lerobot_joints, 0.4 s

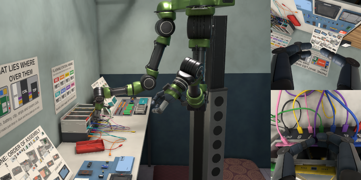R joints 13 12 73 -47 -85 -71, 527 -421 85, 15 -16 -98, 40 91 -9, 3, tips 0 -10 129, 12 10 131, -12 10 131. L joints 55 4 131 27 -95 -136, 425 450 396, 56 -47 -68, 41 87 -26, 20, tips 0 19 129, 12 -18 130, -12 -18 131. Torso joints 779. Base. Camera 812 1474 735, -28 -93 -23, -95 30 -3
{"right_j1.pos": 12.8, "right_j2.pos": 12.0, "right_j3.pos": 72.6, "right_j4.pos": -46.6, "right_j5.pos": -85.2, "right_j6.pos": -71.3, "right_grip.pos": 2, "right_thumb_x.pos": 0.0, "right_thumb_y.pos": -10.3, "right_thumb_z.pos": 128.8, "right_index_x.pos": 11.5, "right_index_y.pos": 10.0, "right_index_z.pos": 130.7, "right_middle_x.pos": -11.5, "right_middle_y.pos": 9.9, "right_middle_z.pos": 130.9, "left_j1.pos": 55.1, "left_j2.pos": 3.5, "left_j3.pos": 131.2, "left_j4.pos": 27.2, "left_j5.pos": -94.8, "left_j6.pos": -135.7, "left_grip.pos": 16, "left_thumb_x.pos": 0.0, "left_thumb_y.pos": 19.2, "left_thumb_z.pos": 129.4, "left_index_x.pos": 11.5, "left_index_y.pos": -17.9, "left_index_z.pos": 130.3, "left_middle_x.pos": -11.5, "left_middle_y.pos": -18.3, "left_middle_z.pos": 130.5, "t1.pos": 778.7, "forward.pos": 0.0, "left.pos": 0.0, "turn_left.pos": 0.0}

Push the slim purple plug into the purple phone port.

{"right_j1.pos": 12.9, "right_j2.pos": 13.2, "right_j3.pos": 71.2, "right_j4.pos": -46.7, "right_j5.pos": -84.7, "right_j6.pos": -70.9, "right_grip.pos": 0, "right_thumb_x.pos": 0.0, "right_thumb_y.pos": 5.6, "right_thumb_z.pos": 116.8, "right_index_x.pos": 11.5, "right_index_y.pos": -1.6, "right_index_z.pos": 123.7, "right_middle_x.pos": -11.5, "right_middle_y.pos": -3.4, "right_middle_z.pos": 122.8, "left_j1.pos": 54.9, "left_j2.pos": 3.6, "left_j3.pos": 131.1, "left_j4.pos": 27.1, "left_j5.pos": -94.7, "left_j6.pos": -135.6, "left_grip.pos": 16, "left_thumb_x.pos": 0.0, "left_thumb_y.pos": 19.6, "left_thumb_z.pos": 130.0, "left_index_x.pos": 11.5, "left_index_y.pos": -18.4, "left_index_z.pos": 130.2, "left_middle_x.pos": -11.5, "left_middle_y.pos": -18.3, "left_middle_z.pos": 130.4, "t1.pos": 778.7, "forward.pos": 0.0, "left.pos": 0.0, "turn_left.pos": 0.0}
